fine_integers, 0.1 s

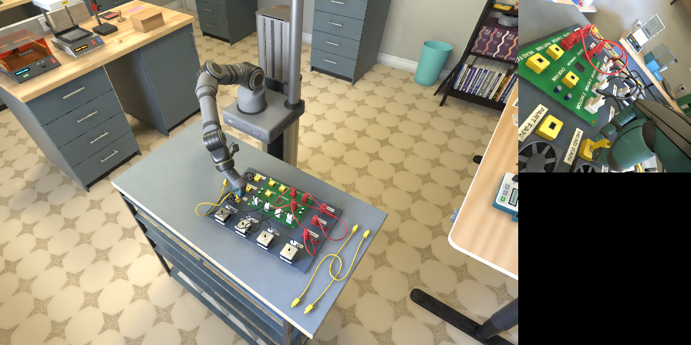R 535 330 897, 7 -1 -100, 22 98 0, 0, tips 8 30 104, 15 47 106, 6 37 53. Base. Camera 1007 849 1758, -51 -45 -73, -62 78 -5
53522,32983,89741,3400,30465,-96,0,773,3000,10376,1474,4694,10583,559,3748,5326,0,0,0

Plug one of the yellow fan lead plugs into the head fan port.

53583,32922,89423,3404,30470,-126,0,1391,4591,9857,1646,3031,9881,557,3741,5315,0,-5,0
